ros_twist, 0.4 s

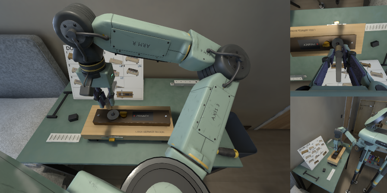R 428 259 208, 1 1 -100, -31 95 1, 22. Base. Head 22 48. Camera 229 29 533, 62 25 -74, 37 -93 0

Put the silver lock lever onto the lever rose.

twist: {linear: {x: -0.001, y: -0.008, z: -0.041}, angular: {x: -0.01, y: 0.01, z: 0.06}}
gripper: {position: 0.000}
cmd_vel: {linear: {x: 0.000, y: 0.000}, angular: {z: 0.000}}
head: {pan: 0.00, tilt: 0.00}
